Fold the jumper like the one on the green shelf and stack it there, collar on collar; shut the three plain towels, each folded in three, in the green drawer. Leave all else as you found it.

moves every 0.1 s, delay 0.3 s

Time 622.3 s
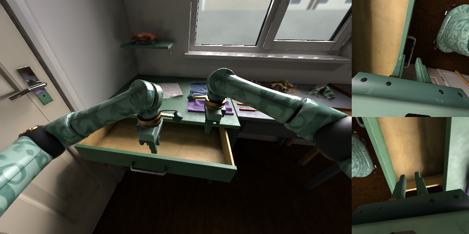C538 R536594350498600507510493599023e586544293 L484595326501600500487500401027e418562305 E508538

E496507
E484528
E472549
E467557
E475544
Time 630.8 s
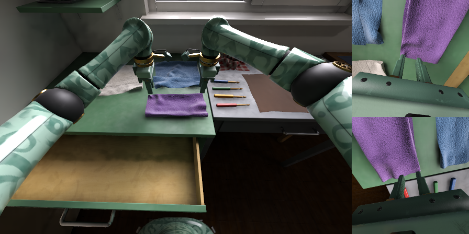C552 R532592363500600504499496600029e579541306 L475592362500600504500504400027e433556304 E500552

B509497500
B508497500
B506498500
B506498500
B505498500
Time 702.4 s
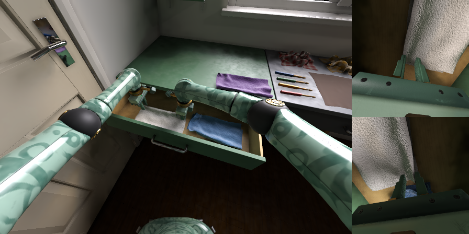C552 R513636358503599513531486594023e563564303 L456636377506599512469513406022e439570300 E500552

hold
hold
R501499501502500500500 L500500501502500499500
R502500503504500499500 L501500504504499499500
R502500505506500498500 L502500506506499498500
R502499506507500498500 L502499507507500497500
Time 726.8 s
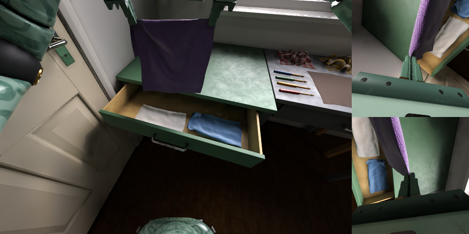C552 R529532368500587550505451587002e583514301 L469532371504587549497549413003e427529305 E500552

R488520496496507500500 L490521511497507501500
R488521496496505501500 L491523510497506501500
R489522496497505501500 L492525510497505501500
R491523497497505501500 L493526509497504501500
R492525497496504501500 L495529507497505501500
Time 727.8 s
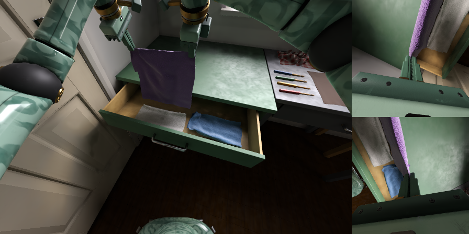C552 R517556365509593536527463589002e571520305 L459558383512593535474537411003e428542305 E500552

R501499499
hold
hold
hold
hold
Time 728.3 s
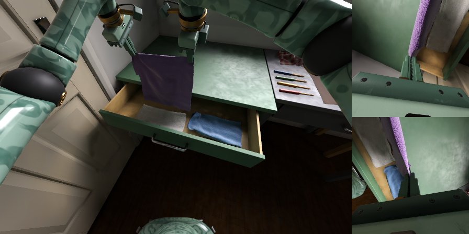C552 R517559365509593535529464589002e570522306 L459562384513593534473536411003e428544305 E500552

R499505499500501500500 L500505498499501501500
R499512497499501500500 L499512497
R498519494498500501500 L498519494498500501500
R497522490497500501500 L497521490497500501500
R496521485497500501500 L495521484497501501500
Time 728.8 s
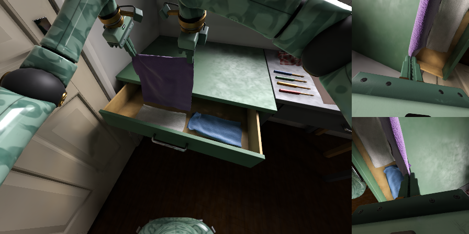C552 R516561365510593534529464589002e570522306 L458564383512594533472535411003e428544305 E500552

R494518481497500501500 L493518481497500501500
R493515478497500501500 L493516478497500501500
R493514476 L493514476
R492514476497500501500 L492513476497500501500
R492513476497500501500 L492513477
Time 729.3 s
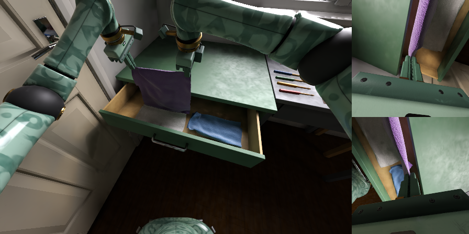C552 R514571358508595530530469590002e573527306 L456575376511595529471531409003e422553303 E500552

R493514477497500501500 L493514477496500501500
R493516478496500501500 L493516477496500501500
R494517479496500501500 L493517479496500501500
R493518480496500501500 L493518480495501501500e489512490
R493519480496500502500 L493518480495501501500
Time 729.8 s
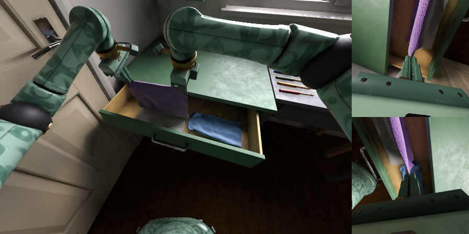C552 R510580345506596526530473592002e575530306 L452583364509596525471526408003e412561297 E500552

R494520481496500502500 L494519481496500501500
R495520482496500501500 L494520482496500501500
R495521482496500501500 L494521482496500501500
R494521482496500501500 L494522483496500501500
R495521484496500501500 L495522484496500502500
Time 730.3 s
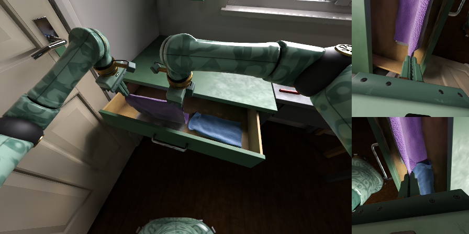C552 R507591334504598518531481593002e575536307 L448594352507598517470518407003e404567290 E500552

R496518487497500501500 L496518487
R497513491498500501500 L498512491498500501500
R498506495 L499506495
R500501498 L499502498499500500500
hold
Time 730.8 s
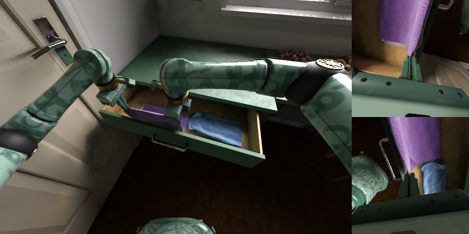C552 R504601326503599512531487594002e574542307 L446604345505599512469513406003e401572285 E500552

L500499500
hold
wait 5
R501502503 L502501503
R503505508499500500500 L503503508499500500500
R505508512498499501500 L504506512
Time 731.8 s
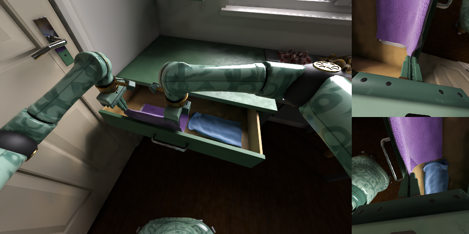C552 R504602326502599512531488594002e574542307 L446605345505599511469512406003e401572285 E500552

R505510515 L505508515499499501500
R506512516499500501500 L506510516499499501500
R506512517 L506511515e520506507
R506512516 L506512514500500500500
R506512515500500500500 L506513514
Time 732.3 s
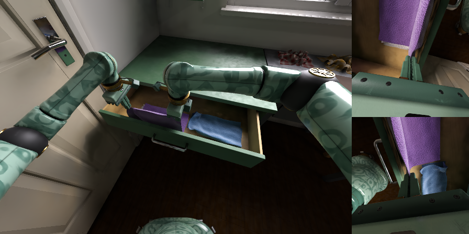C552 R506606332502599510530490595002e575545306 L448608351505600509470510405003e405573288 E500552

R506513516 L505513515
R506513516 L505512515
R506513516502500500500 L505512514502500500500
R505513516 L506512514
R505514515 L505513514
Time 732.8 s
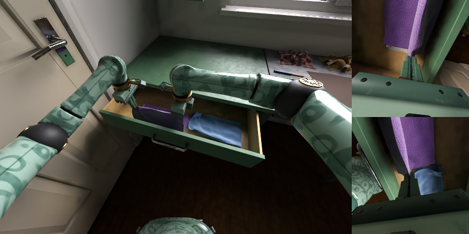C552 R509613341501600509531491595002e574551305 L451616359505600508470509405003e415575291 E500552

R506514515502500499500 L505513514502500499500
R506514515 L505513514
R505514515502500499500 L505512514502500500500
R505514515503500500500 L506512514503500500500
R505515514503500500500 L506513514503500499500
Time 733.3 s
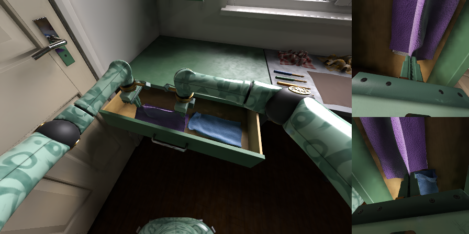C552 R512621350502599511530488595002e572556305 L453623367505599510470511405003e423575294 E500552

R505515514503500499500 L505514513503500499500
R505515514 L505513513503500499500
R504511511502500500500 L504510511
R503508508502500500500 L503507508502500500500
L501503504
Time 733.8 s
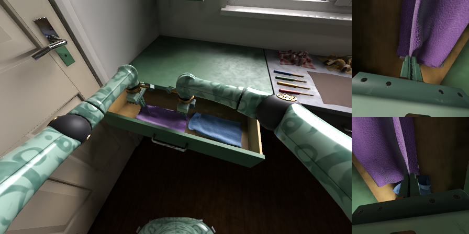C552 R515630358503599515530485594002e568561304 L456630374507599513470515406003e431573297 E500552

hold
R501499500
hold
hold
R500499500500500500520 L501499501500500500519
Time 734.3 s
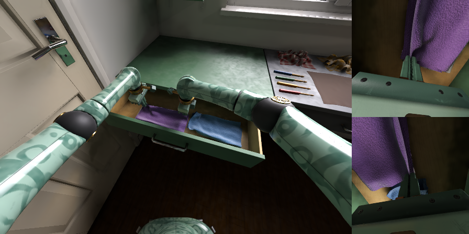C552 R516633361503599517530483594002e566563303 L457633377507599516470517406003e436571299 E500552

R500499501
R500499502 L502499502
hold
R501499500 L500499501
R501499500
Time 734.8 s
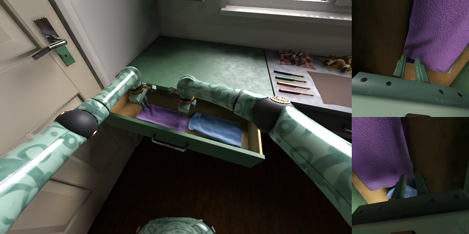C552 R516633362504599517530483594022e565562303 L457633378507599516470517406022e437570299 E500552

hold
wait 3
R499499499
hold
hold
hold
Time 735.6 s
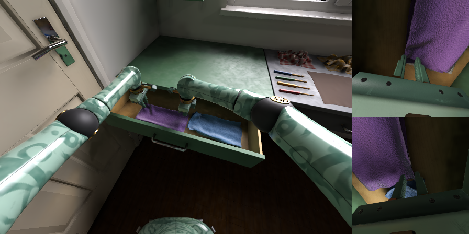C552 R516633362503599517530483594022e565562303 L457633378507599516470517406022e437570300 E500552

R500500500
R501501501502500499500 L501500502502499499500
R501502502504501499500 L502500505504499498500
R502501504506501498500 L502500507506500498500
R502500505507501498500 L502499508507500498500
R502495505506500498500 L501495506506500498500
